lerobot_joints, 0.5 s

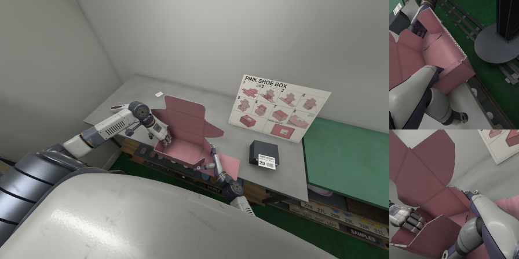R joints -11 11 -36 91 122 -18 -39, 373 94 894, 1 99 -14, 100 -1 5, 96, tips 11 -22 118, 21 130 107, 4 130 108, -13 131 105, -32 129 78. L joints 2 55 -16 107 73 -81 -70, 378 338 898, 0 27 -96, 2 96 27, 73, tips 15 -4 125, 21 -92 125, 4 -91 125, -12 -91 121, -27 -90 109. Torso joints 832. Base. Head 21 56. Camera 115 22 1532, 53 20 -82, 35 -94 0
{"right_j1.pos": -11.0, "right_j2.pos": 11.1, "right_j3.pos": -35.7, "right_j4.pos": 91.3, "right_j5.pos": 121.7, "right_j6.pos": -17.9, "right_j7.pos": -39.0, "right_grip.pos": 100, "right_thumb_x.pos": 11.4, "right_thumb_y.pos": -22.3, "right_thumb_z.pos": 118.4, "right_index_x.pos": 21.4, "right_index_y.pos": 130.1, "right_index_z.pos": 107.0, "right_middle_x.pos": 4.0, "right_middle_y.pos": 130.3, "right_middle_z.pos": 107.9, "right_ring_x.pos": -12.9, "right_ring_y.pos": 130.9, "right_ring_z.pos": 104.6, "right_little_x.pos": -32.0, "right_little_y.pos": 128.9, "right_little_z.pos": 77.6, "left_j1.pos": 1.7, "left_j2.pos": 54.5, "left_j3.pos": -16.1, "left_j4.pos": 106.8, "left_j5.pos": 72.7, "left_j6.pos": -81.3, "left_j7.pos": -70.2, "left_grip.pos": 76, "left_thumb_x.pos": 15.0, "left_thumb_y.pos": -3.7, "left_thumb_z.pos": 124.7, "left_index_x.pos": 20.7, "left_index_y.pos": -91.6, "left_index_z.pos": 125.1, "left_middle_x.pos": 4.4, "left_middle_y.pos": -91.5, "left_middle_z.pos": 124.8, "left_ring_x.pos": -12.3, "left_ring_y.pos": -90.6, "left_ring_z.pos": 121.4, "left_little_x.pos": -26.5, "left_little_y.pos": -90.0, "left_little_z.pos": 108.8, "t1.pos": 831.7, "forward.pos": 0.0, "left.pos": 0.0, "turn_left.pos": 0.0, "pan.pos": 20.6, "tilt.pos": 55.6}

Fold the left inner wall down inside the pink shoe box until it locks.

{"right_j1.pos": -12.5, "right_j2.pos": 8.2, "right_j3.pos": -32.7, "right_j4.pos": 87.4, "right_j5.pos": 124.7, "right_j6.pos": -21.9, "right_j7.pos": -40.1, "right_grip.pos": 100, "right_thumb_x.pos": 0.1, "right_thumb_y.pos": -9.8, "right_thumb_z.pos": 120.6, "right_index_x.pos": 21.6, "right_index_y.pos": 130.2, "right_index_z.pos": 106.7, "right_middle_x.pos": 4.0, "right_middle_y.pos": 130.4, "right_middle_z.pos": 107.7, "right_ring_x.pos": -12.8, "right_ring_y.pos": 130.9, "right_ring_z.pos": 104.5, "right_little_x.pos": -35.7, "right_little_y.pos": 128.9, "right_little_z.pos": 77.2, "left_j1.pos": 1.5, "left_j2.pos": 54.9, "left_j3.pos": -15.1, "left_j4.pos": 105.8, "left_j5.pos": 73.7, "left_j6.pos": -81.1, "left_j7.pos": -71.0, "left_grip.pos": 61, "left_thumb_x.pos": 15.0, "left_thumb_y.pos": -3.6, "left_thumb_z.pos": 124.7, "left_index_x.pos": 21.7, "left_index_y.pos": -87.6, "left_index_z.pos": 125.1, "left_middle_x.pos": 4.4, "left_middle_y.pos": -87.8, "left_middle_z.pos": 124.8, "left_ring_x.pos": -12.3, "left_ring_y.pos": -90.8, "left_ring_z.pos": 121.3, "left_little_x.pos": -28.0, "left_little_y.pos": -92.6, "left_little_z.pos": 108.0, "t1.pos": 830.7, "forward.pos": 0.0, "left.pos": 0.2, "turn_left.pos": 0.0, "pan.pos": 20.6, "tilt.pos": 55.6}
